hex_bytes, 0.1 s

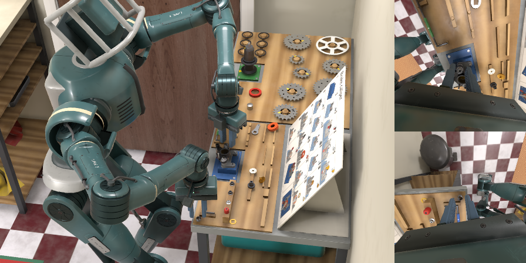R -68 1387 1204, -1 100 -1, -100 -1 1, 23. L 24 1354 1457, 0 100 -1, 76 0 -65, 24. Base. Camera 1428, -3 67 74, 100 5 0

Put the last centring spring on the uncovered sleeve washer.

800800800800800800CA48A97D679B80080188AC86800800800
